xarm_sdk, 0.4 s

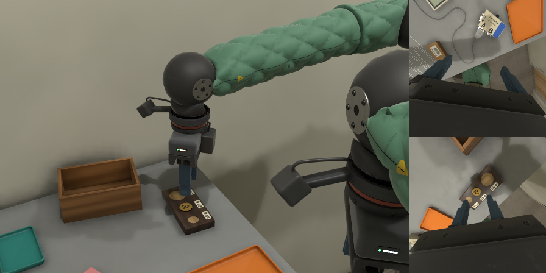R 960 -198 80, 3 -1 -100, 0 -100 1, 40. L 707 142 235, 0 0 -100, 0 -100 0, 110. Camera 803 497 619, 15 -84 -53, -98 -18 1
right.set_servo_cartesian([959.7, -198.5, 79.8, 179.6, -1.4, -0.1])
right.set_gripper_position(310)
left.set_servo_cartesian([707.4, 142.4, 235.0, -179.9, 0.2, 0.0])
left.set_gripper_position(850)

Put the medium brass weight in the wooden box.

right.set_servo_cartesian([962.4, -194.6, 70.5, 179.7, -1.9, -0.1])
left.set_servo_cartesian([707.1, 142.4, 235.2, -179.9, 0.1, 0.0])
